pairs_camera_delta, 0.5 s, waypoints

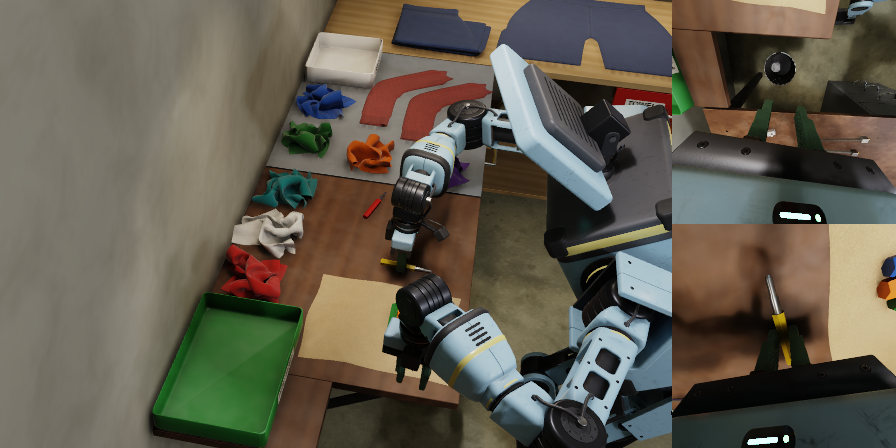R 155 93 1965, -4 75 66, -26 63 -73, 15. L 138 281 1518, -3 75 66, 93 26 -25, 32. Base. Camera 1387, 3 -75 -67

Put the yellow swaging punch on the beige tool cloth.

R: position x=+0 y=-19 z=-28 rotation rx=-0.1 ry=+3.5 rz=+3.1 grip=-5 | L: position x=+0 y=+0 z=+0 | base forward=+0 left=+0 turn_left=+0.0
